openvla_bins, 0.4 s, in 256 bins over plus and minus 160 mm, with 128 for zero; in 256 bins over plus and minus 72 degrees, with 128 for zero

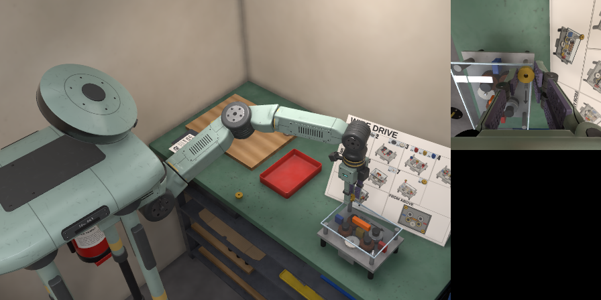R 399 143 1585, 10 75 66, 71 -52 47, 26. Camera 1335, -10 -74 -66

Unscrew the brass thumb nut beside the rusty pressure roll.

128 128 128 130 144 142 77
